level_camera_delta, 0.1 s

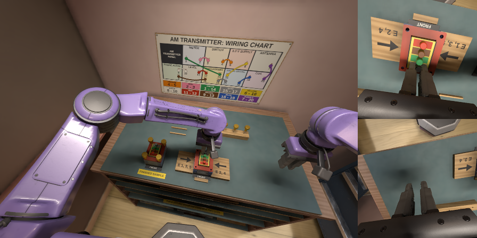R 367 461 210, 1 100 1, -98 0 18, 17. L 118 560 315, 1 100 0, -98 1 19, 11. Base. Head 5 48. Camera 662, 0 74 67, 100 0 0

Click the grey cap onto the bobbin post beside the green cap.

R501500501500500500500 L500497500500500500489 B500500500
